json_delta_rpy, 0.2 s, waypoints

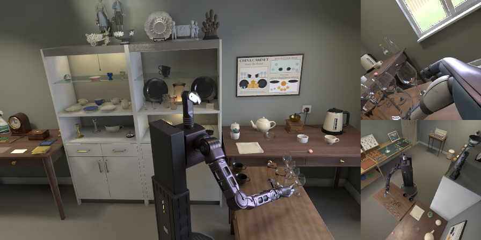R 516 -343 819, 73 62 -29, 65 -76 0, 81, tips 13 -12 102, 18 87 105, 3 90 105, -11 91 102, -24 89 85. Base. Camera -721 -1110 1790, 51 79 -35, 83 -56 -6

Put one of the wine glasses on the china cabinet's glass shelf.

{"arm": {"position": {"x": 26.7, "y": 25.1, "z": -16.6}, "rotation": {"roll": 4.8, "pitch": -5.8, "yaw": -0.2}, "thumb": {"thumb_x": 0.1, "thumb_y": 0.1, "thumb_z": 0.0}, "index": {"index_x": 0.1, "index_y": 2.7, "index_z": -1.5}, "little": {"little_x": 0.1, "little_y": 0.3, "little_z": 0.1}}}
